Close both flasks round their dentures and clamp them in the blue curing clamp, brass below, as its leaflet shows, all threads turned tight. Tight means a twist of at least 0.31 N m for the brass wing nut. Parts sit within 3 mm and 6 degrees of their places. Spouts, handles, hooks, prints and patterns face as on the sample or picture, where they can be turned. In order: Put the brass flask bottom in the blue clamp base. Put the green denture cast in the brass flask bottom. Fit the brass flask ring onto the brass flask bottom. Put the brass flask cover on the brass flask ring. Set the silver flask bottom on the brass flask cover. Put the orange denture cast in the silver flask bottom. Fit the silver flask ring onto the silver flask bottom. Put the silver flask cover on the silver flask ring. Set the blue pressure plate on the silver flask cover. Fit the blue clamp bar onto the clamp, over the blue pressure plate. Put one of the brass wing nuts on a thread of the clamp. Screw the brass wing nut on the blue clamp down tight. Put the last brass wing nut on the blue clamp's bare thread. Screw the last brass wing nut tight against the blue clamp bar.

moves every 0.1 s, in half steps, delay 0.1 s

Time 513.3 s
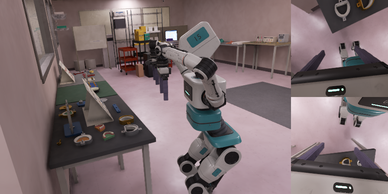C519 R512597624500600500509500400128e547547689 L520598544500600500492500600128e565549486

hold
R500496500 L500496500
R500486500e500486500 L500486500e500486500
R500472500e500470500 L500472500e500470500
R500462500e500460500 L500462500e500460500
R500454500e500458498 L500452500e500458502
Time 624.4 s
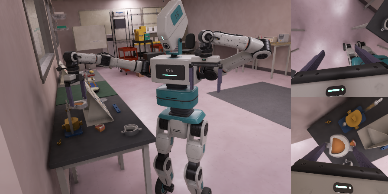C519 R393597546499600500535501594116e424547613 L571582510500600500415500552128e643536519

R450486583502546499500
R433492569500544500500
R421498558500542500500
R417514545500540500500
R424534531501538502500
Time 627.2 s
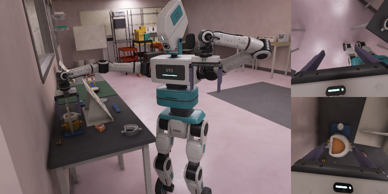C519 R364629573500600500592500539116e418562625 L571582510500600500415500552128e643536519

R500506497
R499508498
R500508500
R501510502
R501510502
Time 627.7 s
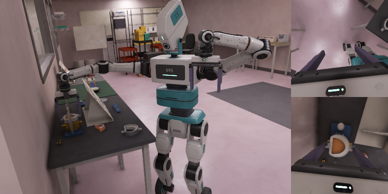C519 R364632573500600500592500539116e418563625 L571582510500600500415500552128e643536519

R500506500
hold
hold
R500500500500500500500
hold
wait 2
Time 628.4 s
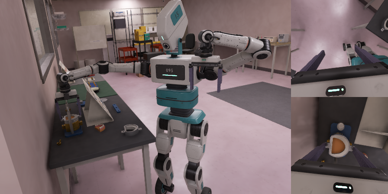C519 R364633573500600500592500539116e418563625 L571582510500600500415500552128e643536519

R500498500
hold
hold
hold
R500498500500500500511
R500500500
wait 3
R500492500
R500478500
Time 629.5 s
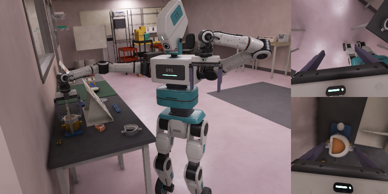C519 R364633573500600500592500539127e418563625 L571582510500600500415500552128e643536519

R500458500500488500500
R502438499501468502496
R502428499500454500500
R503430500500448500481
R504436502500444500500
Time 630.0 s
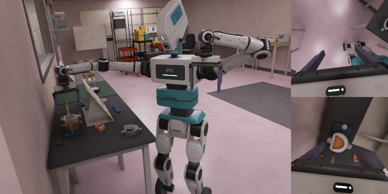C519 R364619572500600500582500558123e419558624 L571582510500600500415500552128e643536519

R506440500500442500487
R510444499500444500500
R516450500500444500496
R527464498501442502500
R538480498501444502500
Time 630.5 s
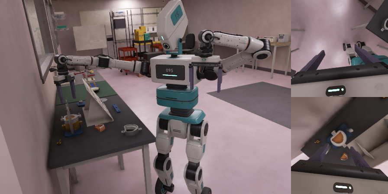C519 R367603572500600499540501592091e420552624 L571583510500600500415500552128e643536519

R547496499502444499500
R548508498500444497500
R546516498499444498500
R543520497500444500497
R541522499502444499500e500506524
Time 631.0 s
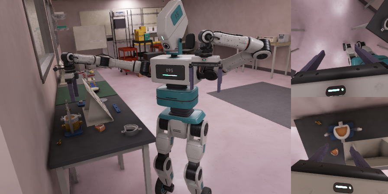C519 R379602572499600500485500599091e419553633 L571582510500600500415500552128e643536519

R540524497500444497500e500504521
R540524497499444498500
R540526500500444500494
R538528498502444499500
R537528497502444499495
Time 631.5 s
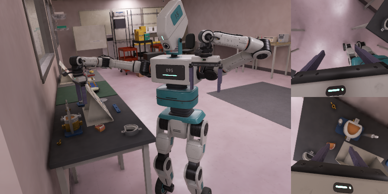C519 R390609572499600500436500576082e419556640 L571582510500600500415500552128e643536519

R537528497499444498500
R538530498499444498495
R537530500500444500500
R536532498500444500500
R536536498502444499500
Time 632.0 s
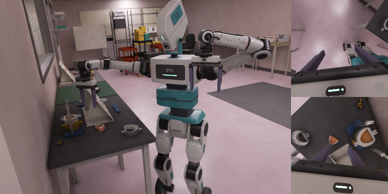C519 R401617571499600500405499531072e419560644 L571582510500600500415500552128e643536519

R536538498502444499500
R533542498499444498500e501506510
R528548499499444498500
R523554499500444500500
R516560500500444500500
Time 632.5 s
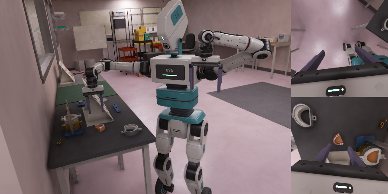C519 R410629570500600500403500477072e418562645 L571582510500600500415500552128e643536519

R508564501500446500500
R503566500500450500500
R502554499500462500500
R500534500500480500500
R500516500499492498500
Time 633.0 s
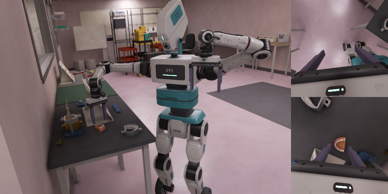C519 R412646570499600500425500433072e418567644 L571582510500600500415500552128e643536519

hold
R499500498500500500500
hold
hold
hold
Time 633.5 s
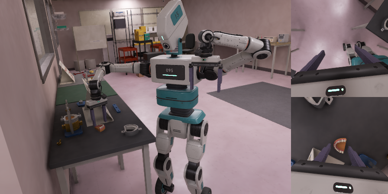C519 R412648570500600500427500432072e418568644 L571582510500600500415500552128e643536519

R500516500
R501532502
R500538500
R500532500
R501518502
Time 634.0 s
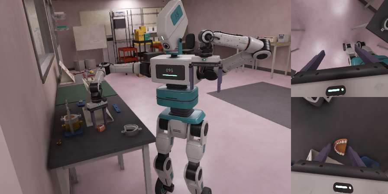C519 R412653570500600500427500432072e418569643 L571582510500600500415500552128e643536519

R500506500
hold
R500500500500502500478
hold
R500500500500500500500
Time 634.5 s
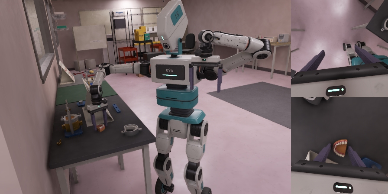C519 R412656570500600500426500432072e418570643 L571582510500600500415500552128e643536519

hold
hold
hold
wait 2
R500486500
R500470500e501486502
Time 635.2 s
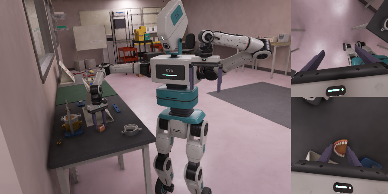C519 R412656570500600500426500432056e418570643 L571582510500600500415500552128e643536519

R500444500500504500500
R500420500500508500500
R497406500500510500500
R490404501502510499500
R474408501502512499500
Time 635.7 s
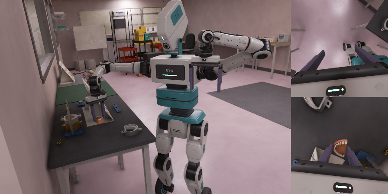C519 R412639570500600499423499436056e418565645 L571582510500600500415500552128e643536519

R459416501500512500500
R436434503501512502500e502476490
R418454503501514502500
R405472503500514500500
R401484501498514501500
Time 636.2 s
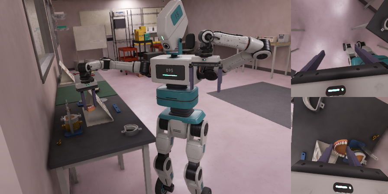C519 R398618571501600500416501446056e418560642 L571582510500600500415500552128e643536519

R399494503500514503500
R400502504501512504500
R406512505501510504500
R418526503500510503500
R445544500500508503500
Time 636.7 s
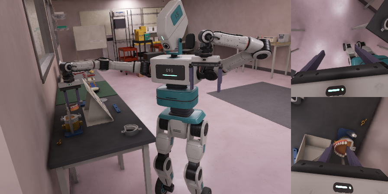C519 R371617572501600500410501457056e418559629 L571582510500600500415500552128e643536519

R473556499500506503500
R490546501
R496528501
R500512500
hold
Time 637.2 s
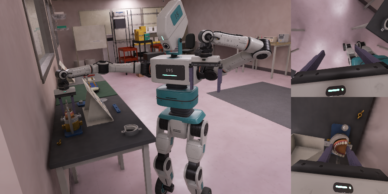C519 R363628572500600500408500461056e418563624 L571582510500600500415500552128e643536519

hold
hold
R500502500
R500506500
R500508500
R500508500
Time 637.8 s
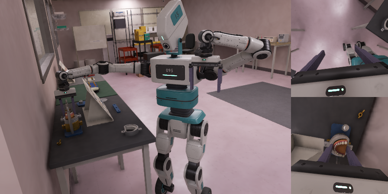C519 R363629572500600500408500461056e418564624 L571582510500600500415500552128e643536519

R500508500
R500506500
R500506500
R500508500
R500508500
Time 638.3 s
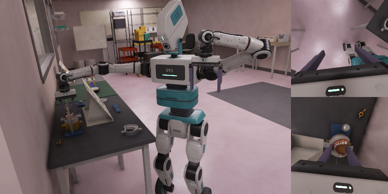C519 R363632572500600500408500461056e418564624 L571582510500600500415500552128e643536519

R502508499
R502506499
R500502500
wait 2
R500504500500502500510
R500504500500502500505
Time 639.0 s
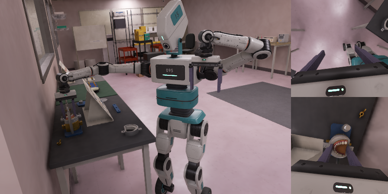C519 R363633572500600500408500461056e418565624 L571582510500600500415500552128e643536519

R500504500500500500500
hold
hold
hold
R498496501
R498484501
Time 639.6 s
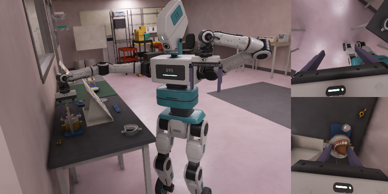C519 R363633572500600500408500462061e418565624 L571582510500600500415500552128e643536519

R503462500
R511440498
R529438494500502500500
R555456490e500474534
R578480486500502500514
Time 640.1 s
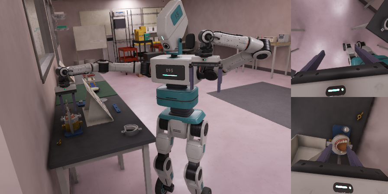C519 R366622572500600500407500462061e418561626 L571582510500600500415500552128e643536519

R592500484500504500500
R598512481502506499532
R601516482500506497500
R602520480500506497526
R602522480500506497500
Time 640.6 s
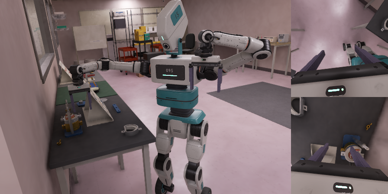C519 R391621567499600500406499466093e418560637 L571582510500600500415500552128e643536519

R601524482500504497500
R599524480499504498500e500494494
R599526480499506498500e499496487
R598524481500506497500e499502480
R598526481500506497500e499500472
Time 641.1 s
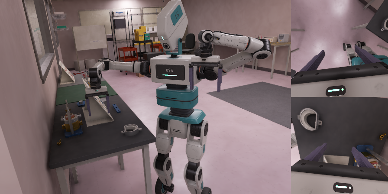C519 R419628562499600500404499471108e418560637 L571582510500600500415500552128e643536519

R598526481499506498500e501496465
R599528483
R598528481500504497500
R595530481500506497500
R593534483500506500500
